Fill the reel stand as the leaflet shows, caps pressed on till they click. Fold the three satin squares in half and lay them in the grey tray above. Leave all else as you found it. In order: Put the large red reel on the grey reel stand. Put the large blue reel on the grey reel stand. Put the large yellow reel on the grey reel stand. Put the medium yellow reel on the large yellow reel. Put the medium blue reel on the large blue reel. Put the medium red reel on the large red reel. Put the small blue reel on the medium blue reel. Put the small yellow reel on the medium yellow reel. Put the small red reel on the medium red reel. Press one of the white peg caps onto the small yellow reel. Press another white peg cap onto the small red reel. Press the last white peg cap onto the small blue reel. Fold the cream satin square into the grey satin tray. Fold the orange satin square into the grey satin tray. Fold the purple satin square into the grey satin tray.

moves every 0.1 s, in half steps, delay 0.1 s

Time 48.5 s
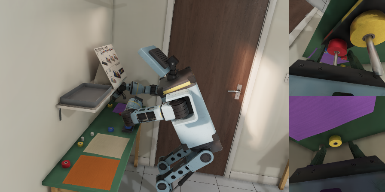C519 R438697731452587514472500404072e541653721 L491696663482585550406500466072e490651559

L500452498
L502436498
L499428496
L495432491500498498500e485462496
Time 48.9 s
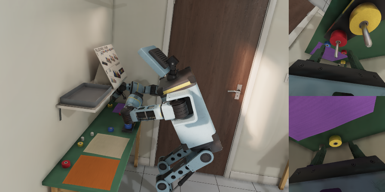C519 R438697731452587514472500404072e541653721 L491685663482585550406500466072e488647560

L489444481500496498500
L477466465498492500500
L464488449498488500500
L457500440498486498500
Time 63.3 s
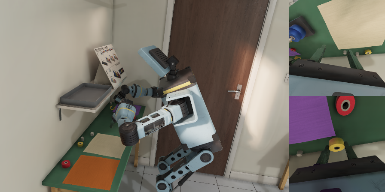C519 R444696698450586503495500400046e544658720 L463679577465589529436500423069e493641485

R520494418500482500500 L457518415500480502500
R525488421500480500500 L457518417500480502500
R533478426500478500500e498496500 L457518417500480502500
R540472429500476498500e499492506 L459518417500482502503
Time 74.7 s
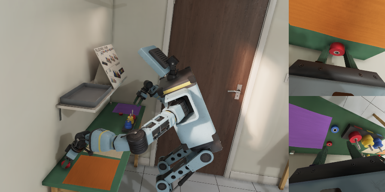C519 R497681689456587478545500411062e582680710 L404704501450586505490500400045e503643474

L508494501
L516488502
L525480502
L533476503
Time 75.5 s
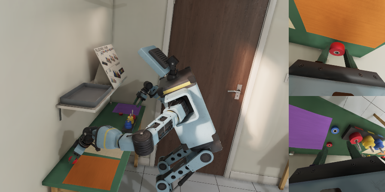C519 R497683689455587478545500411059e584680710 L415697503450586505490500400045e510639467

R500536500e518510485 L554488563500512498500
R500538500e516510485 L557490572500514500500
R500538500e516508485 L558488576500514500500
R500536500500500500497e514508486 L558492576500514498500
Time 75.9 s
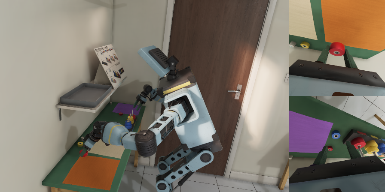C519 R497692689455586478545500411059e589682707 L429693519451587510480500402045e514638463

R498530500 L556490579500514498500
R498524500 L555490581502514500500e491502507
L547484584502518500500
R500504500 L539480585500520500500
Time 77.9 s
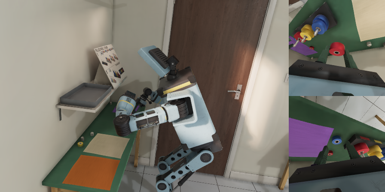C519 R497697689455587478545500411056e591683705 L470672611470587539421500438045e482642512

L536488590502516500500e490494584
L536488590500516500500
L536488590500516502500
L536488590502516502500
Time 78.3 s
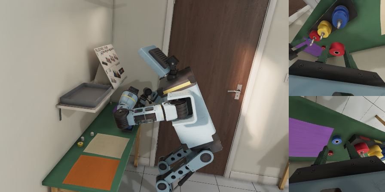C519 R497697689455587478545500411056e591683705 L478670631475587543414500448045e480641531

L536488590502516500500
L535488588500516500500
L532490582500514500500e513482575
L529492574502512500500
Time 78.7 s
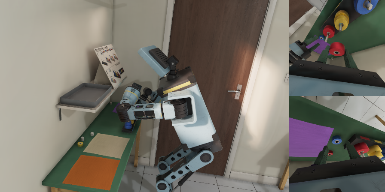C519 R497697689455587478545500411056e591683705 L485667650480587545409500459045e482639549

L523500559502510500500
L519508544500508502500
L512522527500506502500
L506530511
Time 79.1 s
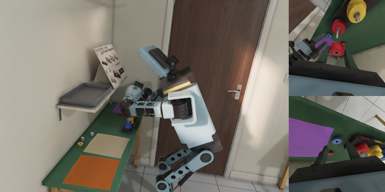C519 R497697689455586478545500411056e591683705 L490668662483587547406500465045e485637561

L500532502
L498524500
L500514500
hold
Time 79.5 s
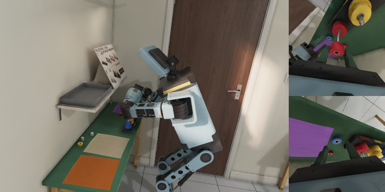C519 R497697689455586478545500411056e591683705 L490674663483586547406500466045e486641562

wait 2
L502500498
L504502497
L506506497
L504510497
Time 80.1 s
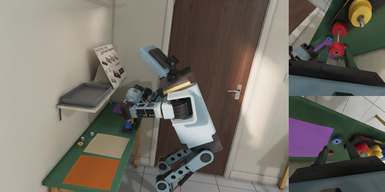C519 R497697689455586478545500411056e591683705 L491674662483586547406500466045e486641562

L500510498
L498510500
L500512500
L502512500
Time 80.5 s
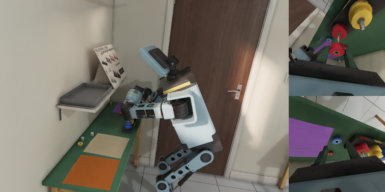C519 R497697689455586478545500411056e591683705 L491677662483586547406500466045e487642561

L500512500
L500512500
L500512500
L500512498
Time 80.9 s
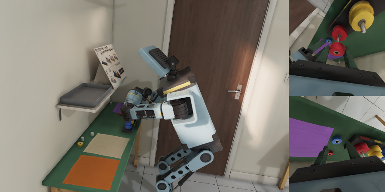C519 R497697689455586478545500411056e591683705 L491679662483586548406500466045e487644561

L500512498
L502512498
L502512498
L502512498
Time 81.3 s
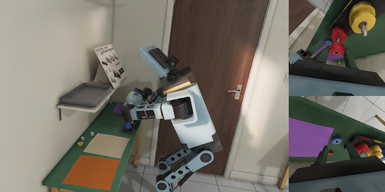C519 R497697689455586478545500411056e591683705 L491682662483586548406500466045e487645561

L502512498
L502512498e500498500
L502512498
L502512498
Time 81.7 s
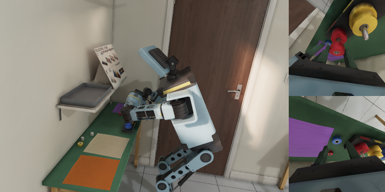C519 R497697689455586478545500411056e591683705 L491684662483586548406500466045e488646561

L502514498
L502512498
L500512498
L500512498
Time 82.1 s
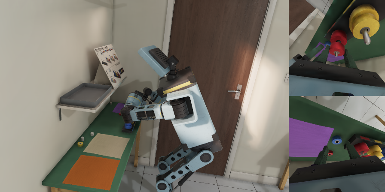C519 R497698689455586478545500411056e591683705 L491687662483586548406500466045e488647560

L502512498
L502512498
L502512498
L502512498
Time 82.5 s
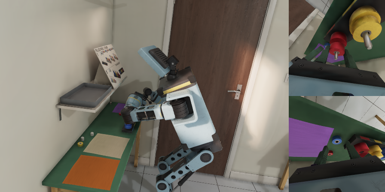C519 R497697689455586478545500411056e591683705 L491689662483586548406500466045e489648560

L502512498
L502512498
L502510498
L502506498
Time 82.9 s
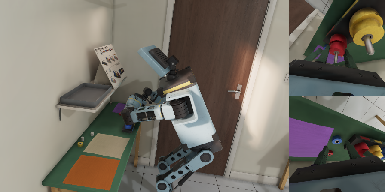C519 R497697689455586478545500411056e591683705 L491692662483586548406500466045e489649560

hold
L500500498
hold
hold
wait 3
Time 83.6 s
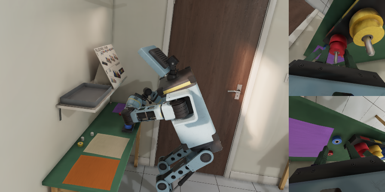C519 R497697689455586478545500411056e591683705 L491692662483586548406500466045e489649560

L502500498500500500517
hold
hold
hold
L500494500
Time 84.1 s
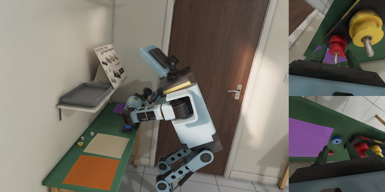C519 R497697689455586478545500411056e591683705 L491692662483586547406500466062e489649560

L500484500
L500470498
L501458496
L501448494
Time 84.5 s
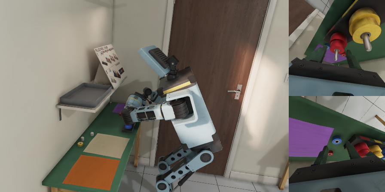C519 R497697689455586478545500411056e591683705 L491688662483586548406500466062e488648560

L501440492
L495444481500496498500
L484458460498490498500
L470476438498486500500e478486449
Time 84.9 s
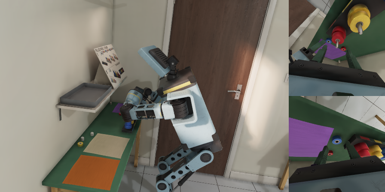C519 R497697689455586478545500411056e591683705 L491675658482586547407501464062e485642557

L464492422500484500500
R498504498 L459500417500480500500
R495510497 L459504415500480500500
R493514495500500500496 L459504415500480500500
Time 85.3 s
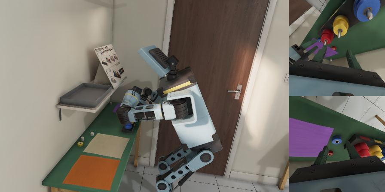C519 R497698689455586478545500411056e591683705 L484673644477586545411500454062e482642545

R491518495 L459504413498480500500e494500422
R491522493 L459502413498480500500e497496424
R491522493 L459502415498480498500e501500423
R491520493500500500497 L457508415500480498497e507504426
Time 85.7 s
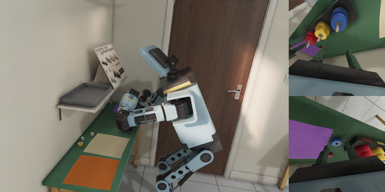C519 R495702687455586478545500411052e590684703 L474674623470587540421500439062e481643524

R491516495 L453514418500478500500e511504428
R493512497 L450522423500476500500e514506433
L448528425498476500500
L447530427498476500500
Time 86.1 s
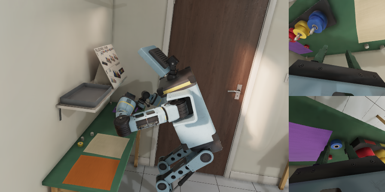C519 R493705687455587478545500411049e590685702 L464678605464587534432500427059e484645509

L447530427500476500500
L446532425500476500500
L446532423498476500500
L446530425500476500500e520500457
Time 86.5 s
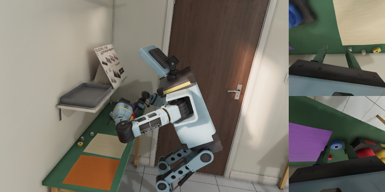C519 R493705687455586478545500411049e590685702 L453683591459587528444500417059e487646500

L447530427500474502500e520498459
L445530427500476502500
L443528430500478500500
L436522435500480500500
